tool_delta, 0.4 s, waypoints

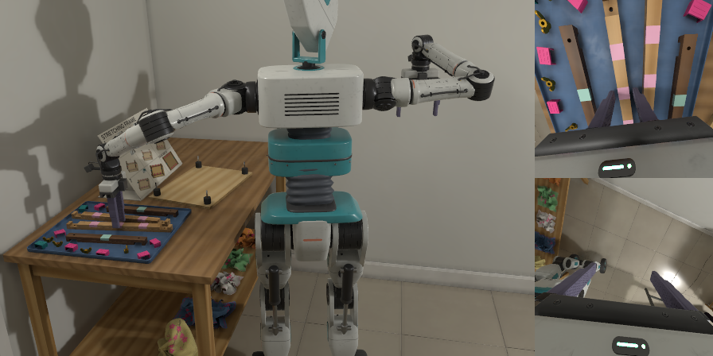R 555 546 1974, 0 100 0, 100 0 0, 128. L -544 827 1675, 0 100 0, 12 0 99, 42. Base. Camera 1623, -1 38 93, 100 3 0

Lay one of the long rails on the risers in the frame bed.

R500500500 L501500514500500501500 B500500500
